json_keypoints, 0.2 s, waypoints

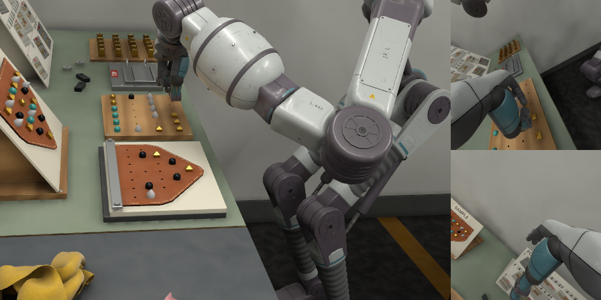R 773 -187 1200, 0 0 -100, 100 0 0, 119, tips 21 -14 152, 30 130 154, 6 130 155. L 542 42 829, 1 5 -100, 10 99 5, 0, tips 24 -43 133, 27 -71 136, 9 -53 85. Camera 1036 1355 1357, -40 -82 -42, -91 41 8
{"right": {"points": [772.4, -186.9, 1320.0, 703.3, -186.9, 1199.8, 842.3, -186.9, 1200.2], "thumb": [21.3, -13.6, 151.9], "index": [29.9, 129.6, 153.6], "middle": [5.7, 130.2, 154.5]}, "left": {"points": [540.9, 36.6, 949.2, 542.9, 52.2, 829.8, 540.9, 32.3, 828.8], "thumb": [23.9, -42.7, 133.1], "index": [27.1, -70.5, 135.5], "middle": [9.0, -53.3, 84.6]}}

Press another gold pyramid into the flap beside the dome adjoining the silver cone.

{"right": {"points": [772.4, -186.2, 1320.0, 703.3, -186.3, 1199.8, 842.2, -186.3, 1200.3]}, "left": {"points": [563.4, 89.2, 958.2, 564.8, 104.8, 838.8, 562.8, 84.9, 837.8], "thumb": [25.0, -49.5, 130.2], "index": [28.1, -63.5, 132.5], "middle": [9.0, -53.3, 80.6]}}
